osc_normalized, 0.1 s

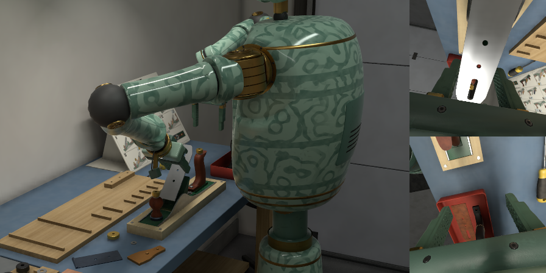R 374 -177 1073, 1 1 -100, 100 0 1, 80. L 344 82 1018, 0 -72 -70, 100 -1 0, 50. Base. Camera -453 1501 1616, 43 -85 -30, -89 -45 0

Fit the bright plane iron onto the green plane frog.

[0.000, 0.000, 0.000, 0.000, 0.000, 0.000, -0.45, 0.000, 0.000, 0.000, 0.000, 0.003, 0.004, 0.26, 0.000, 0.000, 0.000]
